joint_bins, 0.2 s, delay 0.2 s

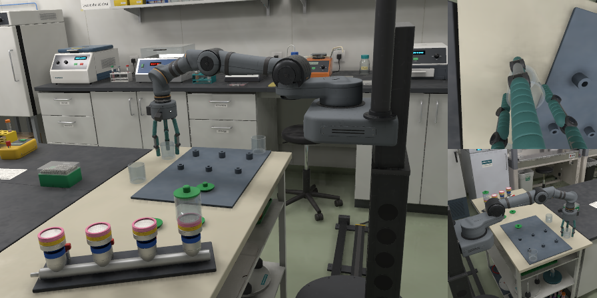R joints -12 20 76 36 -23 81 3, 726 -40 33, 0 0 -100, -57 -82 -1, 69. Torso joints 770. Base. Camera -40 1438 564, 32 -90 -31, -95 -32 -6

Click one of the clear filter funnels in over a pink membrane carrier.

128 128 128 128 128 128 128 93 128 128 128 128
